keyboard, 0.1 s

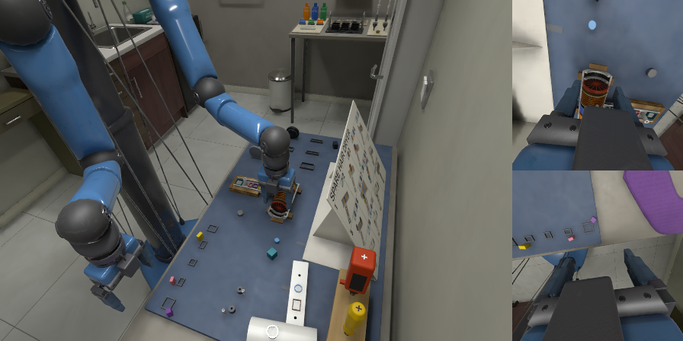R -319 584 292, 0 100 0, -35 0 -94, 94. L 15 647 565, 0 100 0, -93 0 36, 62. Base. Camera 1566, -5 68 74, 100 8 0

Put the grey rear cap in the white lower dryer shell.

L> a5 r7 w22
